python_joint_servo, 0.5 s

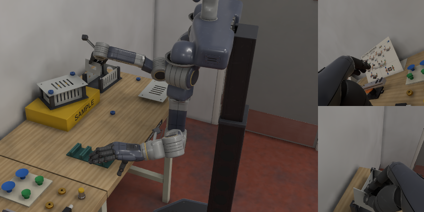R joints 5 42 -27 69 -36 -95 121, 644 -274 1030, 59 -17 -79, -16 -98 9, 0, tips 15 39 124, 21 52 126, 4 51 124, -12 48 122, -28 49 109. L joints 73 4 25 115 72 -87 -59, 262 519 1077, 61 21 -77, -72 -26 -64, 96, tips 15 12 123, 21 -106 124, 4 -106 125, -13 -107 122, -28 -104 102. Torso joints 681. Base. Camera -155 1536 2009, 20 -82 -54, -97 -25 4
right.servo_j([0.088, 0.736, -0.474, 1.213, -0.633, -1.660, 2.107])
right.gripper.move(0.000)
right.move_thumb(0.015, 0.039, 0.124)
right.move_index(0.021, 0.052, 0.126)
right.move_middle(0.004, 0.051, 0.124)
right.move_ring(-0.012, 0.048, 0.122)
right.move_little(-0.028, 0.049, 0.109)
left.servo_j([1.280, 0.065, 0.437, 2.016, 1.255, -1.525, -1.037])
left.gripper.move(0.096)
left.move_thumb(0.015, 0.012, 0.123)
left.move_index(0.021, -0.106, 0.124)
left.move_middle(0.004, -0.106, 0.125)
left.move_ring(-0.013, -0.107, 0.122)
left.move_little(-0.028, -0.104, 0.102)
torso.move(0.681)
base.move(0.000, 0.000, 0.000)

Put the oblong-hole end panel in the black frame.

right.servo_j([0.091, 0.741, -0.467, 1.156, -0.639, -1.622, 2.145])
right.move_thumb(0.015, 0.049, 0.121)
right.move_index(0.020, 0.046, 0.124)
right.move_middle(0.004, 0.050, 0.124)
right.move_ring(-0.012, 0.046, 0.121)
left.servo_j([1.281, 0.065, 0.437, 2.015, 1.256, -1.525, -1.038])
